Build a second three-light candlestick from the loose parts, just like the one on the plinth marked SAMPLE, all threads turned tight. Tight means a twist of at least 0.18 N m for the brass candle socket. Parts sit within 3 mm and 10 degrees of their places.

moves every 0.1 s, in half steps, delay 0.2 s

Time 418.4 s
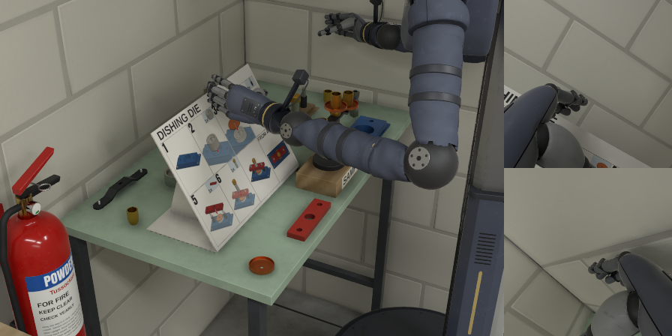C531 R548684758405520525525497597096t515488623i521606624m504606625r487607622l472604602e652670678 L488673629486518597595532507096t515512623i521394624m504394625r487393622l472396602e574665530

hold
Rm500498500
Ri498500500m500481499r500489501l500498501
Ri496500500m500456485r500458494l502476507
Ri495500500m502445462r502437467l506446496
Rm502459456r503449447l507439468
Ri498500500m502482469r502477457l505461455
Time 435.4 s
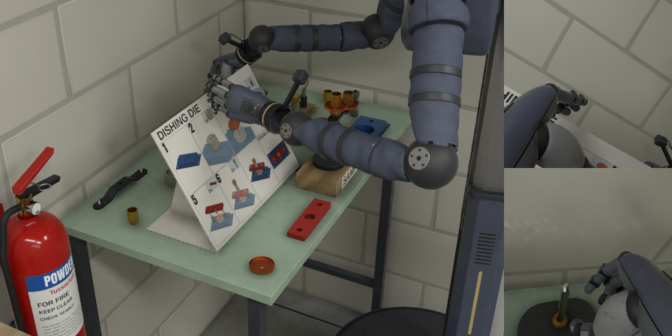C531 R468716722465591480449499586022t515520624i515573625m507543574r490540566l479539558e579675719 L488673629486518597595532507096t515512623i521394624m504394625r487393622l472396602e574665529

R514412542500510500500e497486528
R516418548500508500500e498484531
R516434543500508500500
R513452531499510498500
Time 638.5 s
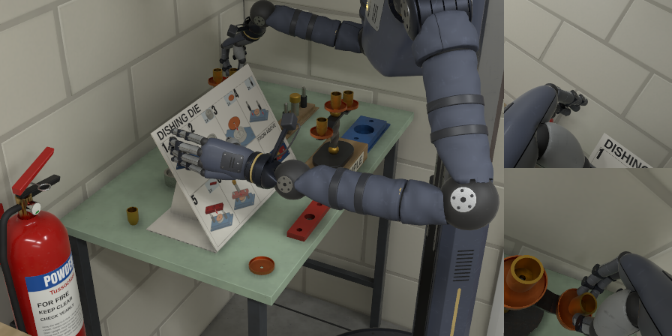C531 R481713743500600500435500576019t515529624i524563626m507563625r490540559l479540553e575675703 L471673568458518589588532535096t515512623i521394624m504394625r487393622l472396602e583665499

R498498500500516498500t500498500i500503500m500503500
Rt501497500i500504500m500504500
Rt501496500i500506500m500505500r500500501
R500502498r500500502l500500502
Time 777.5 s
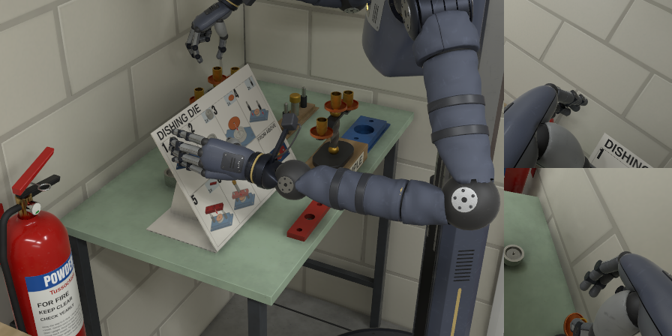C531 R467679691500600500403500474036t515521624i523573625m506572625r490541566l479539560e560653729 L472673568458518589588532535096t515512623i521394624m504394625r487393622l472396602e583665499

R507468405500504500500
R509464407
R507462411498502500500
R507468427498502498500
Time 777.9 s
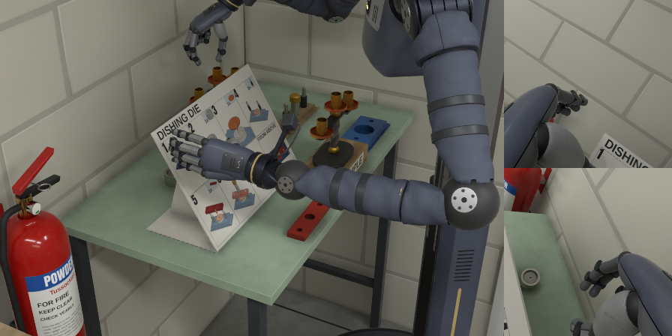C531 R468672670500600500403500477036t515521624i523573625m506572625r490541566l479539560e548658722 L472673568458518589588532535096t515512623i521394624m504394625r487393622l472396602e584665499

R507474445500502498500
R503486470
hold
R502500502
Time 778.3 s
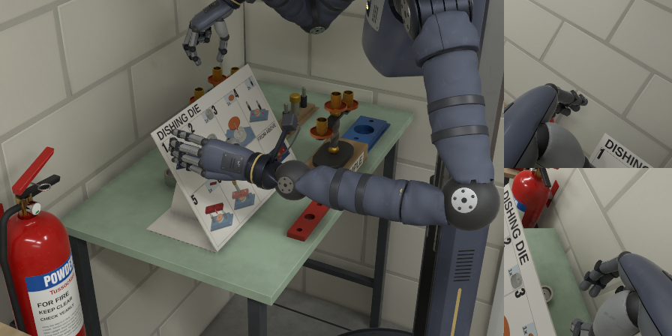C531 R470665654500600500402500478036t515521624i523573625m506572625r490541566l479539560e535661712 L471673568458518589588532535096t515512623i521394624m504394625r487393622l472396602e584665499

hold
hold
hold
hold
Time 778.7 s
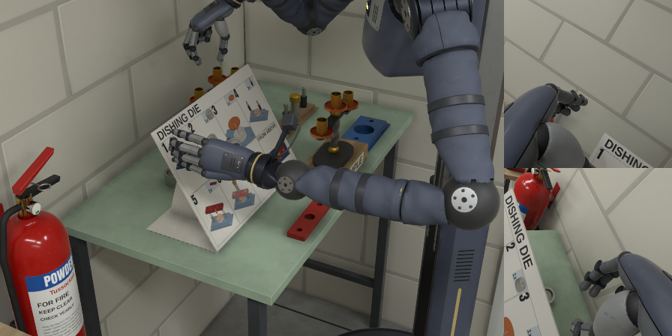C531 R470664653500600500402500478036t515521624i523573625m506572625r490541566l479539560e534661711 L472673568458518589588532535096t515512623i521394624m504394625r487393622l472396602e583665499

hold
hold
hold
hold
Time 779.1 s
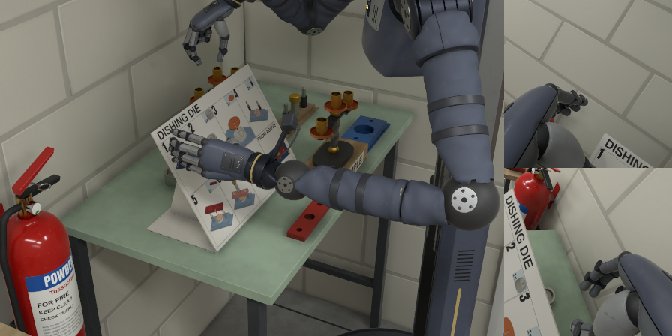C531 R470665653500600500402500478036t515521624i523573625m506572625r490540566l479539560e534661711 L472673568458518589588532535096t515512623i521394624m504394625r487393622l472396602e583665499

hold
hold
hold
hold
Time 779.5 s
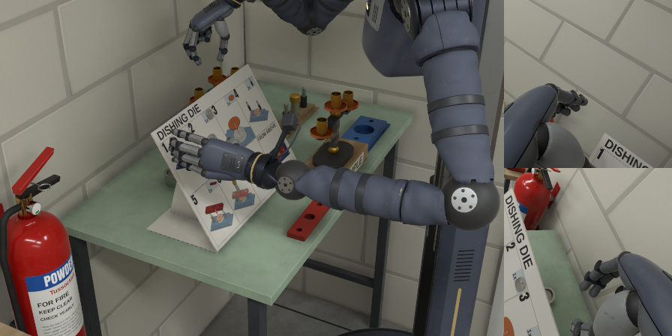C531 R470665653500600500402500478036t515521624i523573625m506572625r490541566l479539560e534661711 L472673568458518589588532535096t515512623i521394624m504394625r487393622l472396602e583665499

hold
hold
hold
hold
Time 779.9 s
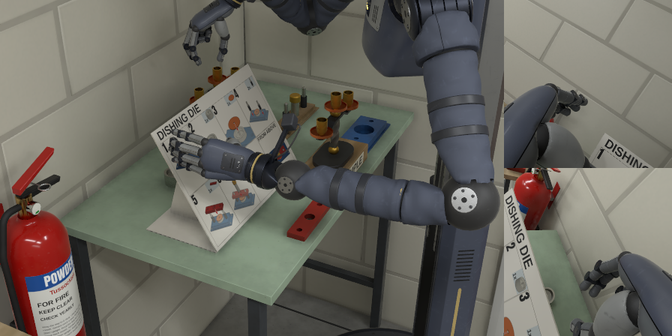C531 R470665653500600500402500478036t515521624i523573625m506572625r490541566l479539560e534661711 L472673568458518589588532535096t515512623i521394624m504394625r487393622l472396602e583665499

done
